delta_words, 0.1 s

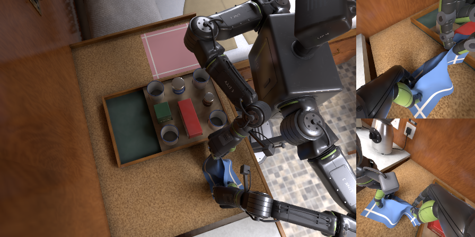R 148 835 144, 7 99 -14, -91 1 -41, 0, tips 15 40 123, 16 55 124, 7 45 63, -10 43 56, -22 42 51. L 177 949 54, 22 91 35, 95 -28 13, 9, tips 15 -30 124, 15 -64 126, 6 -43 74, -10 -40 66, -22 -39 60. Base. Camera 969, 0 95 32, 100 0 0

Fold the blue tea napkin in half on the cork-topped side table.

Rt500504499i500495498m500500500r500500500l501500501 L left 1 down 2 near 1 tipaway 0 close 6t500496500i501506500m500499500r499500500l501500500 B500500500
